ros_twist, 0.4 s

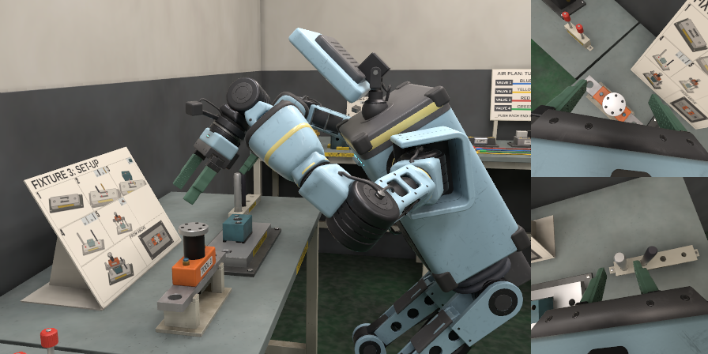R 494 -215 164, 58 -13 -80, -21 -98 1, 48. L 578 423 254, 59 20 -78, 33 -94 1, 110. Base. Camera 411 1386 490, 1 -98 -22, -100 -1 -1

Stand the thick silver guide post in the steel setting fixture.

right_twist: {linear: {x: 0.009, y: -0.010, z: -0.011}, angular: {x: 0.00, y: 0.00, z: 0.00}}
right_gripper: {position: 0.048}
left_twist: {linear: {x: 0.000, y: 0.000, z: 0.000}, angular: {x: 0.00, y: 0.00, z: 0.00}}
left_gripper: {position: 0.110}
cmd_vel: {linear: {x: 0.000, y: 0.000}, angular: {z: 0.000}}
